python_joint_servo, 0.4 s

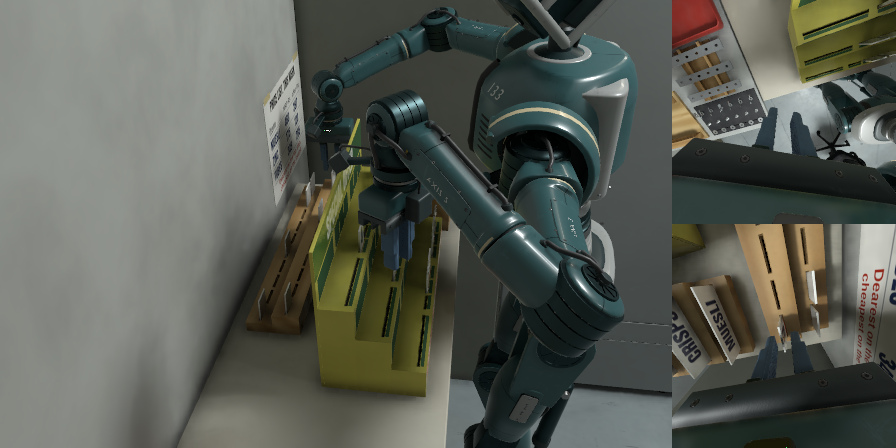R joints 87 45 -105 83 90 -73 123, 520 -276 102, 0 0 -100, 100 8 0, 20. L joints 94 102 -58 135 116 -115 -167, 221 383 350, 0 0 -100, -43 -90 0, 20. Torso joints 491. Base. Camera 68 1135 922, 25 -79 -56, -96 -27 -6
right.servo_j([1.514, 0.791, -1.825, 1.444, 1.569, -1.273, 2.145])
right.gripper.move(0.020)
left.servo_j([1.634, 1.784, -1.012, 2.357, 2.031, -2.006, -2.915])
left.gripper.move(0.020)
torso.move(0.491)
base.move(0.000, 0.000, 0.000)

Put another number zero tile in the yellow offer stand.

right.servo_j([1.491, 0.786, -1.828, 1.435, 1.556, -1.252, 2.142])
right.gripper.move(0.000)
